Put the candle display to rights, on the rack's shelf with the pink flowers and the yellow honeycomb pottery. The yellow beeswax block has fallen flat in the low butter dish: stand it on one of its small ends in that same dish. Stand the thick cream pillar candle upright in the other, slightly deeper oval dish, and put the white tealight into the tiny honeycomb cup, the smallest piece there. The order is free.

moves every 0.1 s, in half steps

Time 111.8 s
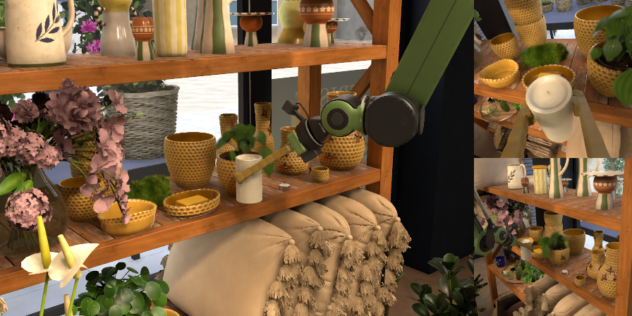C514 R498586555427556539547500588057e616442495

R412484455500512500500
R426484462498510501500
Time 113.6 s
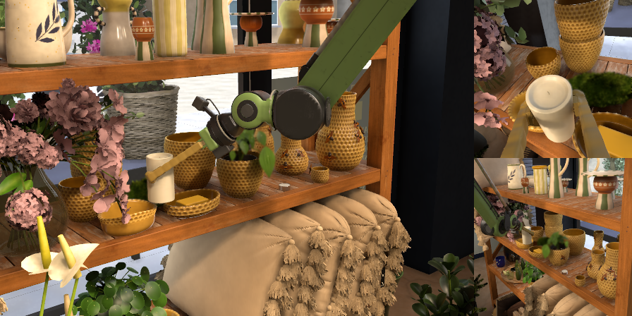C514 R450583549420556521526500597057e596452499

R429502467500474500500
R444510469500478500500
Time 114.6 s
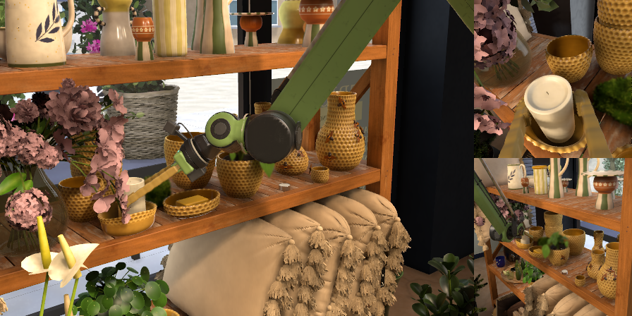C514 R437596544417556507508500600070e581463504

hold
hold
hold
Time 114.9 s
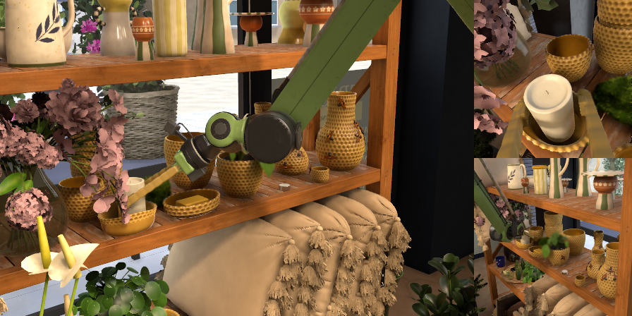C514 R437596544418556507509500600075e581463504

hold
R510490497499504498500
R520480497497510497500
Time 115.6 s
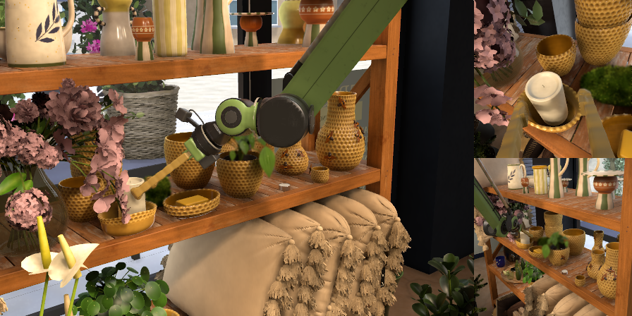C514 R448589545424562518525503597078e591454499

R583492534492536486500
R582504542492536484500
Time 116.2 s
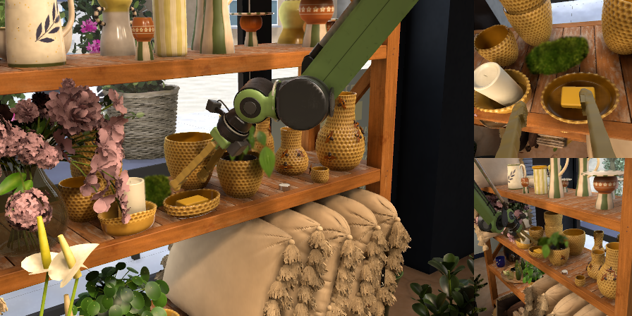C514 R470591557446575537560504580080e601448497

R530500527494532485500
R522498521496528486500
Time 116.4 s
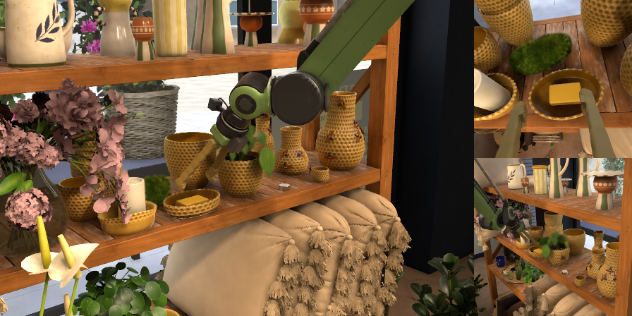C514 R473591560452578540567503574080e601448496

R516498512497520490500
R508498506498512494500
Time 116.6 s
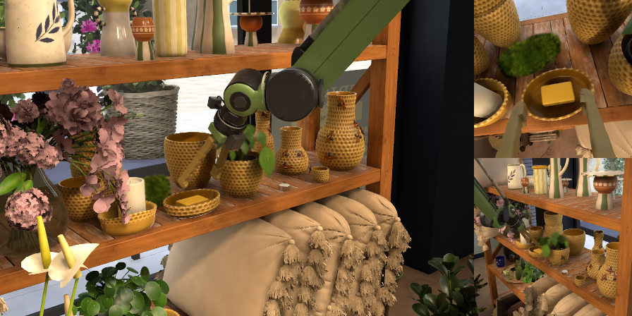C514 R475591562461581543575500567080e601449496

R505498503499506498500
hold
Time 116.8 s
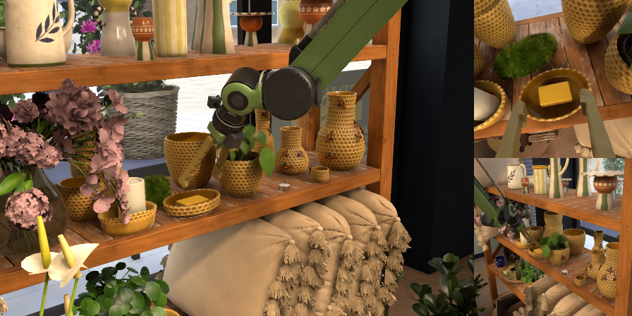C514 R475591563463582544576500565080e600449496

hold
hold
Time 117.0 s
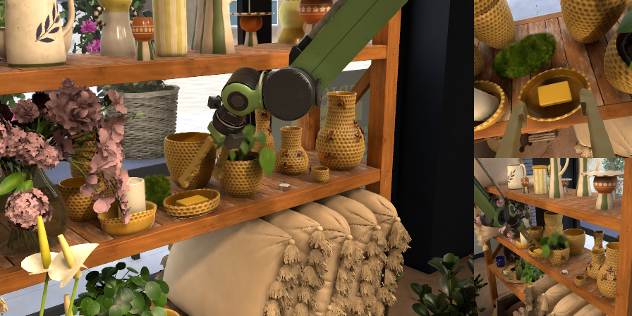C514 R476591563463582544576500565080e600449496

R497504503
R494514508
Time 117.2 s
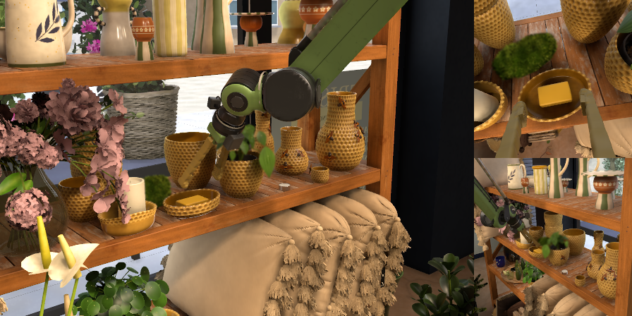C514 R475591563463582544576500565080e600449497

R487528514
R484536519
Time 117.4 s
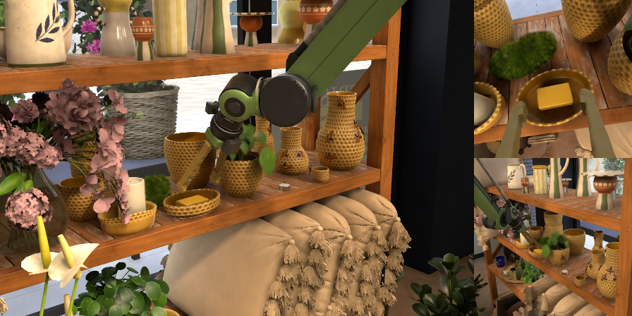C514 R474595565463582544576500565080e597451498

R481542522
R481542524
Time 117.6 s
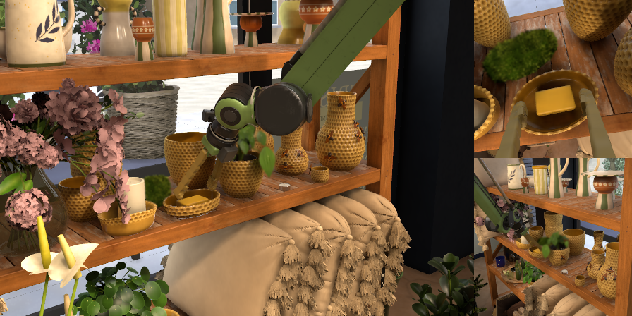C514 R471600567463582544576500565080e593454500

R484536519499498498500
R487528514499498498480
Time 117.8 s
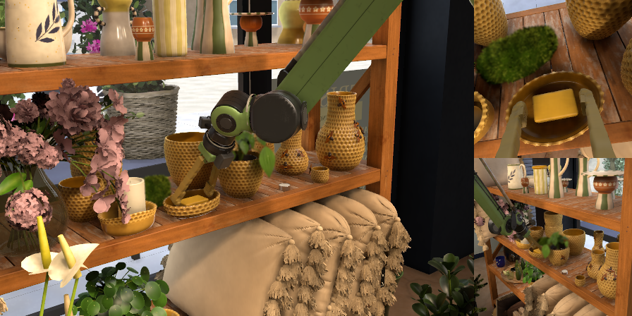C514 R470604570463582544576500565080e589457502

R493516506
R497508503
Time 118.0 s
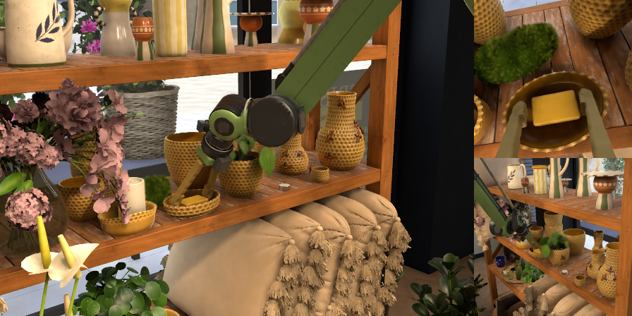C514 R469606570463582543576500565077e587458503

R500502500
hold
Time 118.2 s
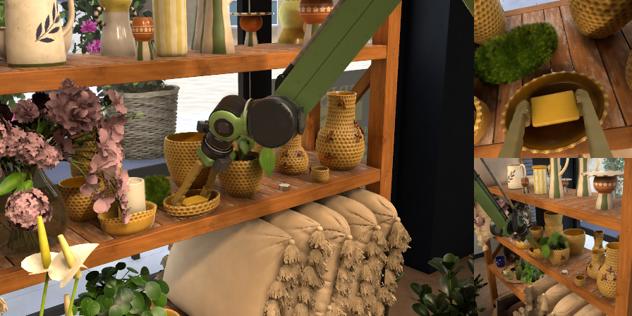C514 R469606570463582544576500565069e587459503

hold
hold
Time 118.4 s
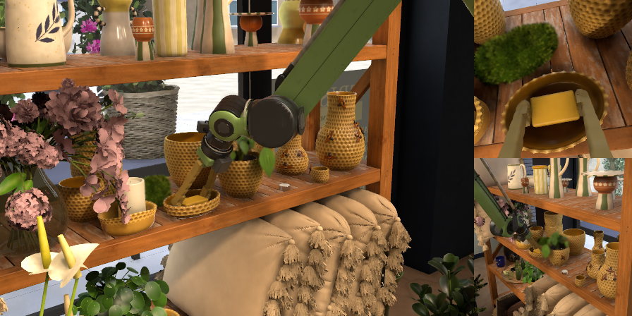C514 R469606570463582544576500565068e587459503

hold
R501498498498496501500
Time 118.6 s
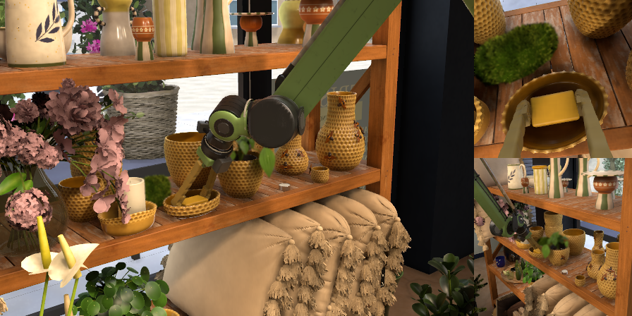C514 R469606570463582544576500565068e587459503

R501498498498488501500
R499496498501478502500
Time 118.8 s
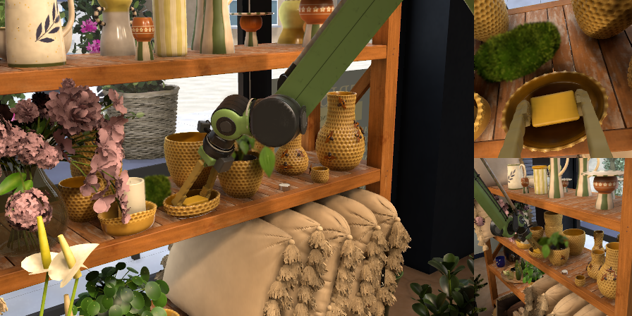C514 R469606570460582541572500570068e587458504

R497496497501472502500
R497496497500466500500
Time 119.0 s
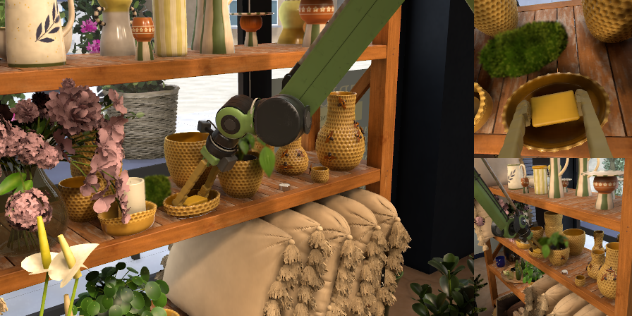C514 R469606570457582538566500575068e588458505

R497496497500464500500
R499496496501462502500
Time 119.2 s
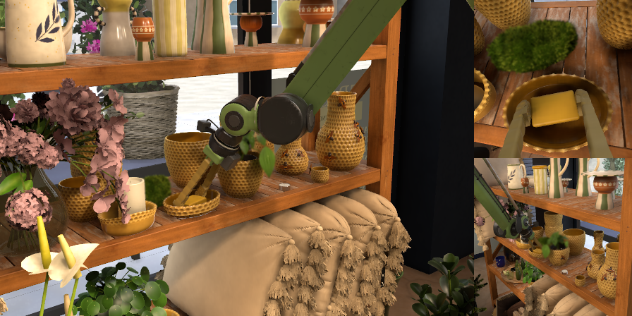C514 R468606570453582532556500583068e590457506

R499496496501462502500
R499498496500464500500
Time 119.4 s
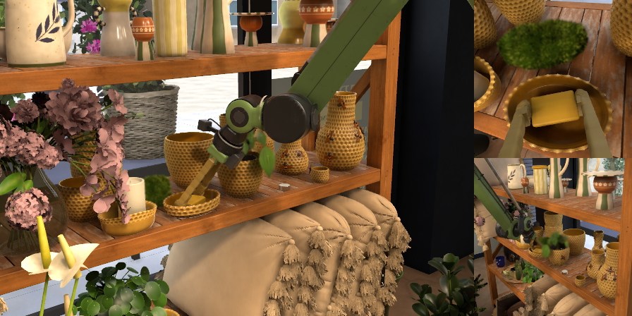C514 R468606569448582525544500590068e591457508

R499500496500468500510
R499500496500476500507
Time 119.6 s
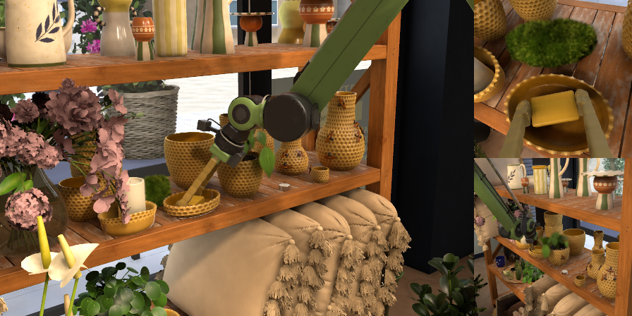C514 R468606569445582518531500595070e591457510

R499500498500484500500
R499498498500490500500
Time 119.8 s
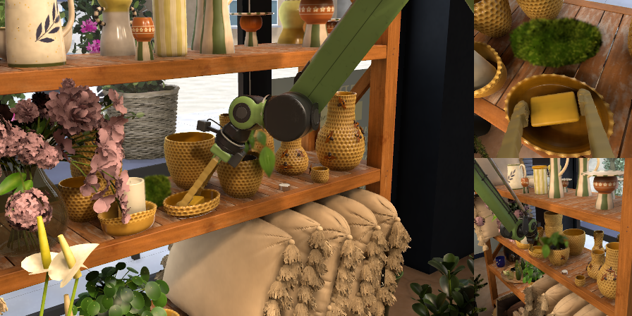C514 R467606569445582515527500596075e591458511

hold
hold
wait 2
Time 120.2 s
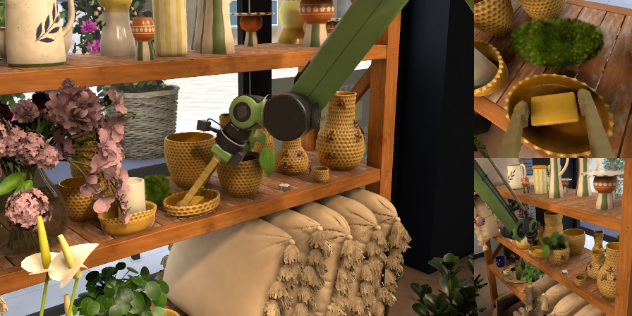C514 R467606569444582514525500597075e592458511

hold
R504488499500502500500
R506480498500504500478
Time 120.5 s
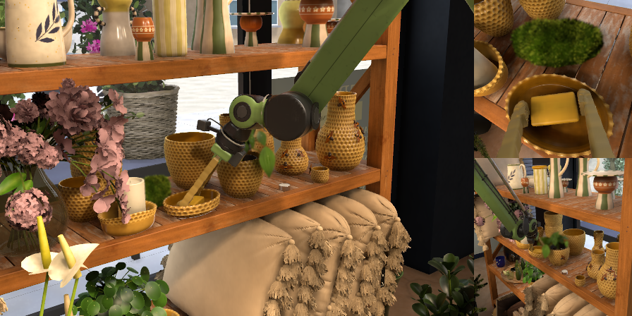C514 R468606569444582514525500597075e592457511

R508472498500510500500
R506470498502518501500
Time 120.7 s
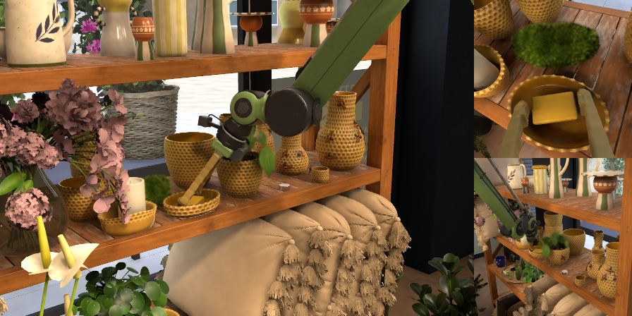C514 R468604569445582515527500596075e594456510

R506476498502528501500
R505486497502536501500
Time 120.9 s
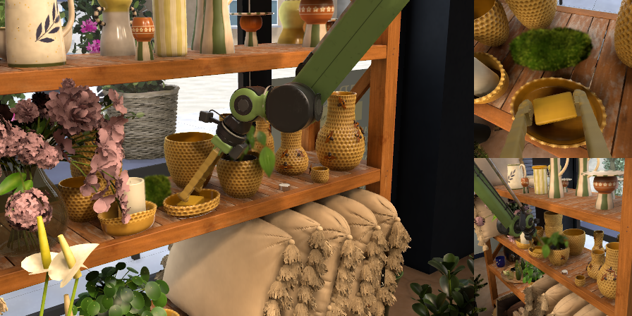C514 R469600569446582522537500593058e595454507

R502492499502540501500
R501492498505540503500
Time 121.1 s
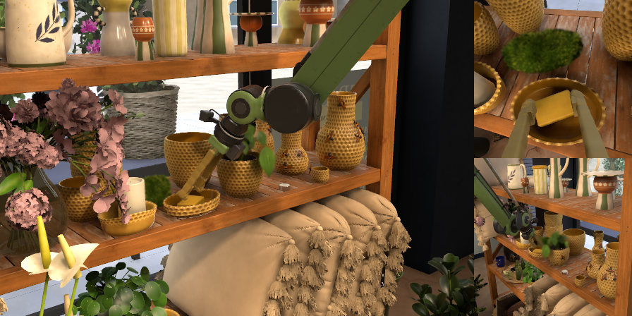C514 R469600569450581530550499587053e595454505

R504492499504540501500
R501494498504540501500
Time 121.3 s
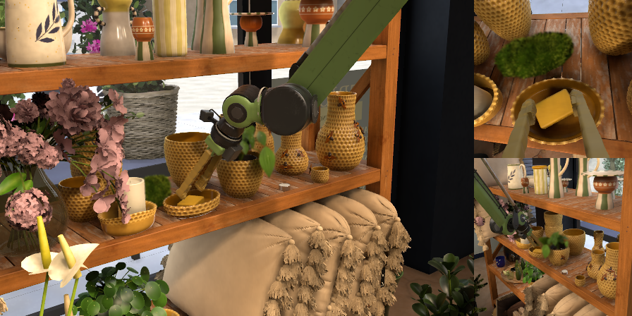C514 R469599569454580538562498579053e593454503

R501494498502540501500
R503494497502540501500
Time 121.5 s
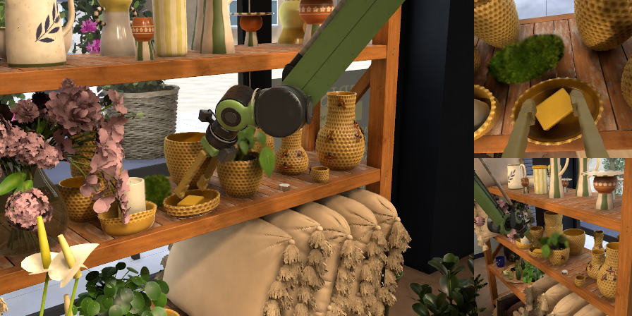C514 R469599569460580545572498569053e592455501

R501494498502540501500
R501496498504540501500
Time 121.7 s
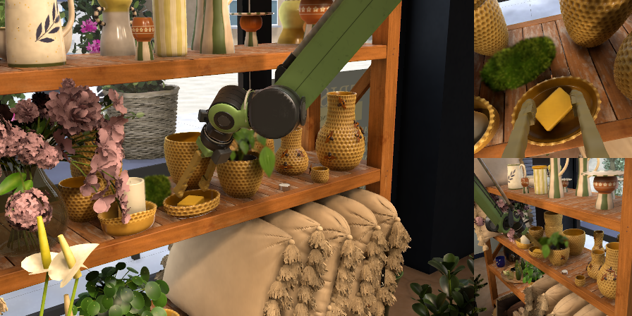C514 R470598569464579550579498561053e590456500

R501498496504540501500
R501498498505542503500
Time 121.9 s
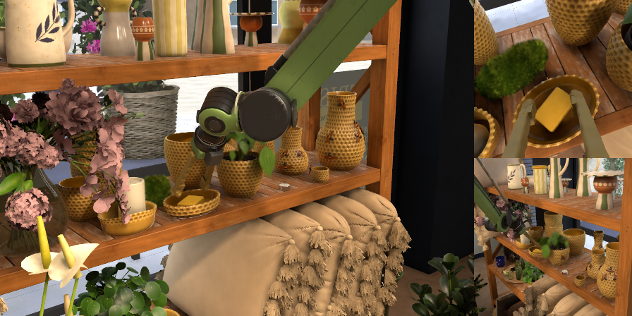C514 R470598569474578557589497545053e587457498

R499500496503540503500
R501498496502540501500
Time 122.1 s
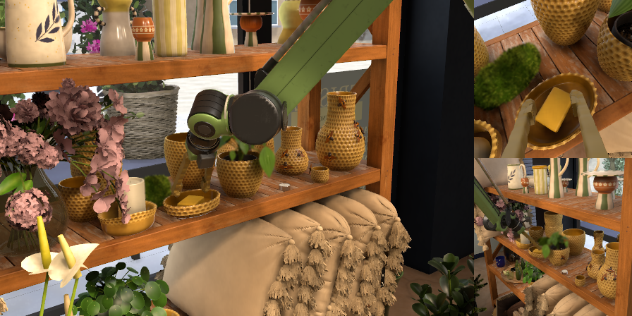C514 R470598569481577561595498532053e584459497

R501498496502540501500
R500498494504540501500
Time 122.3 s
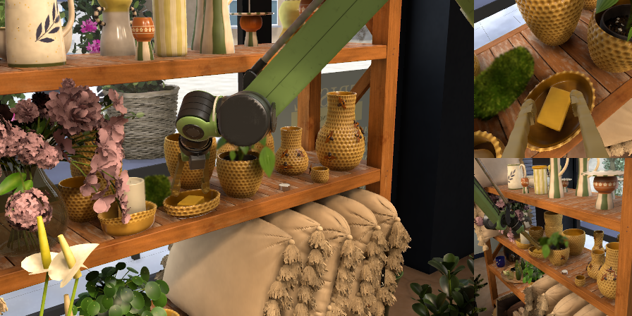C514 R470598568488577563598498521053e580462496

R501500496504540501500
R501500496502540501500
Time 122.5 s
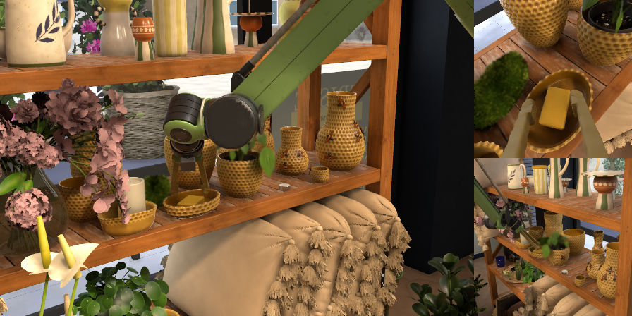C514 R469598568499575566600499503053e577464496

R500498494502538501500
R500498494502536501500
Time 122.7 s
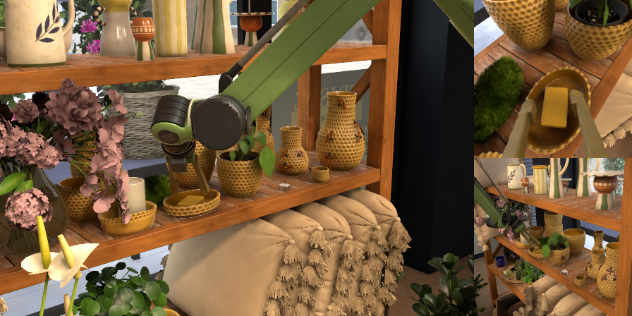C514 R469598568508575566599500489053e573467496

R501498496502528499500
R501498498502518499500
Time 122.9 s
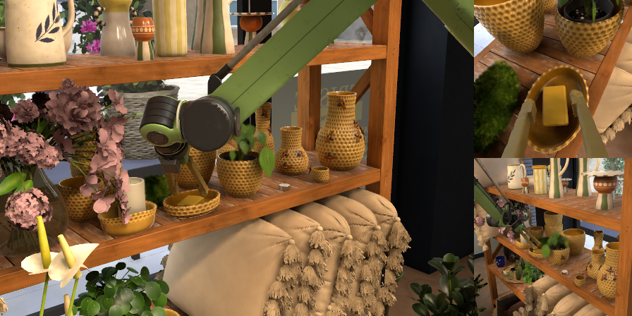C514 R469599567515574565598500478053e571470496

R501498498502508499500
hold
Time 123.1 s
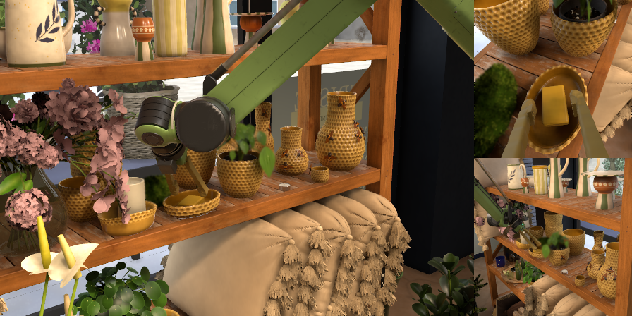C514 R469599567517574565597500475053e570471496

hold
hold
R503506503500504500500
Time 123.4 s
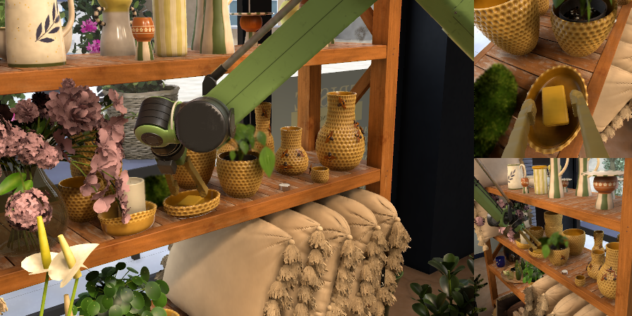C514 R469599567517574565597500475053e570471496

R504516507500508500500
R503528510500510500500
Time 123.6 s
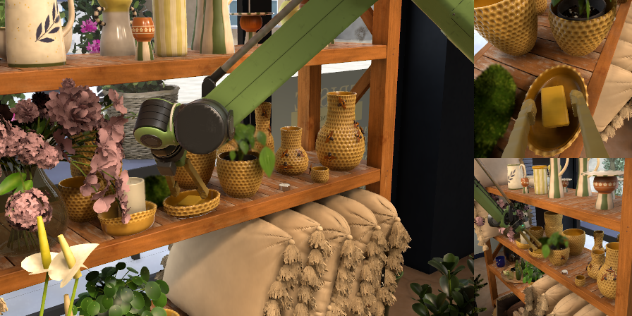C514 R470600568519574565596500472053e568472497

R503532510501510502481
R502524508
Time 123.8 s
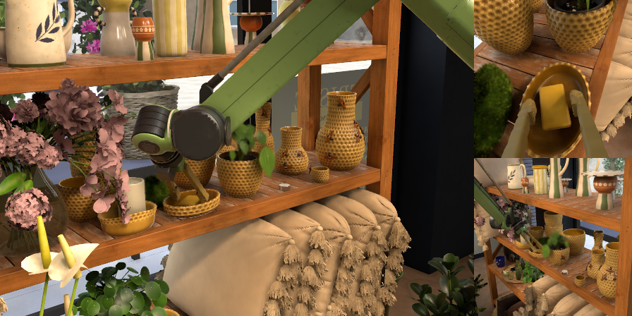C514 R470604569521574564595500469053e566475498

R503514505500504500500
hold
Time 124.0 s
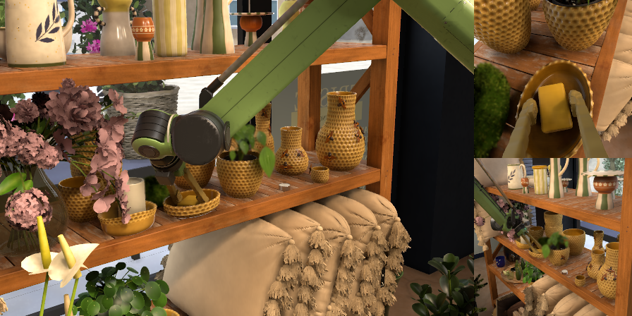C514 R470606570521574564595500468050e565476498

hold
hold
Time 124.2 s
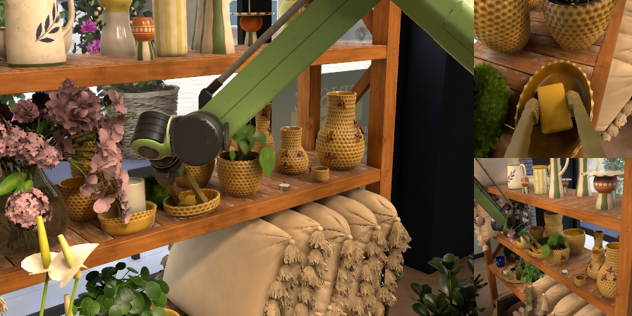C514 R470606570522574564594500467043e565476499

hold
hold
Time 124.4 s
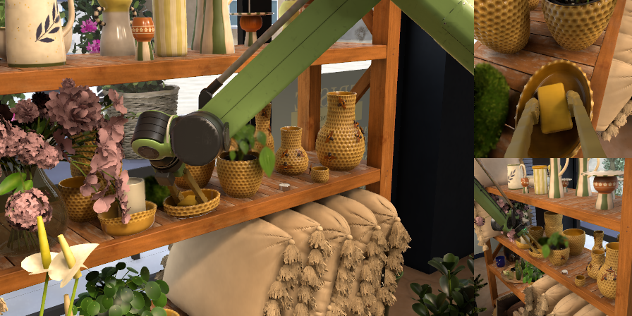C514 R470606570522574564594500467042e565476499

R498492494501500502490
R498486492501500504500
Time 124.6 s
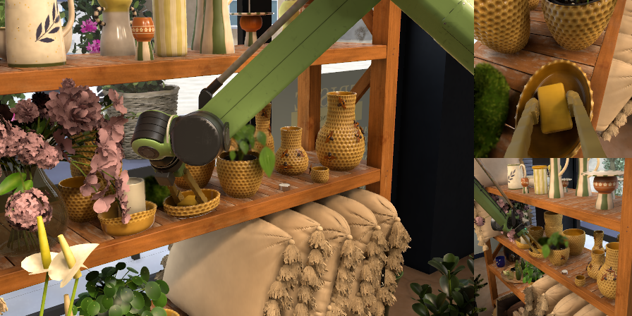C514 R470606570522574564594501467042e565476498

R499482490501502510500
R500482492503504518500
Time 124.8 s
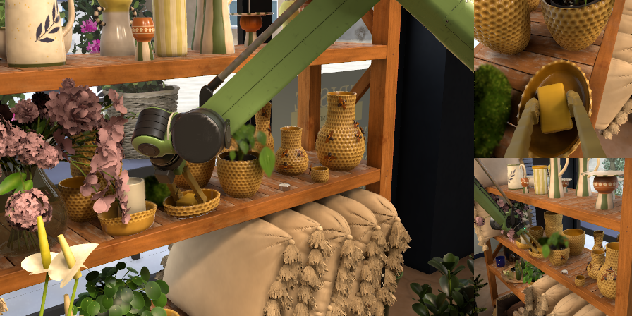C514 R470604569520574564594503466042e566475498

R500484494503506528500
R501488498505506534500
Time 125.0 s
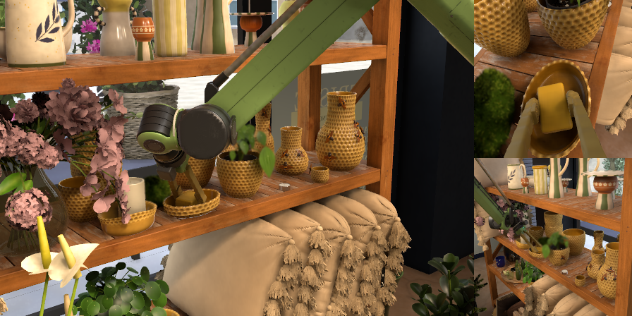C514 R470603568515575564593513464042e569472497

R504490499506508538500
R502492499504508538500
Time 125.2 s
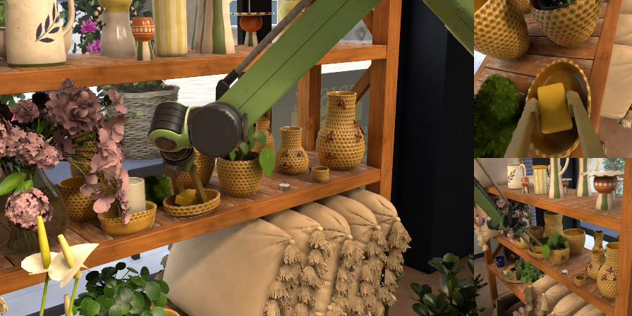C514 R470602568506575566589526462042e572468497

R502492499504508538500
R504492499501508537500
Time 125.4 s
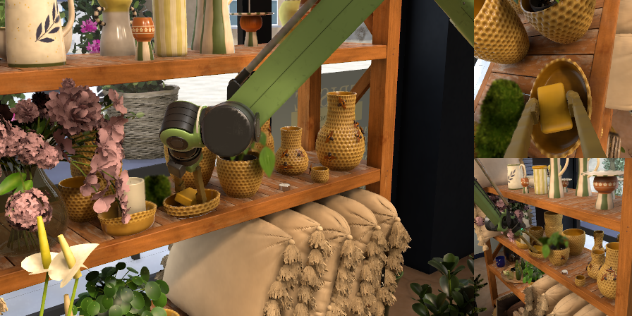C514 R470602569498575567584538460042e575466496

R502492499500508537500
R504492499495508536500
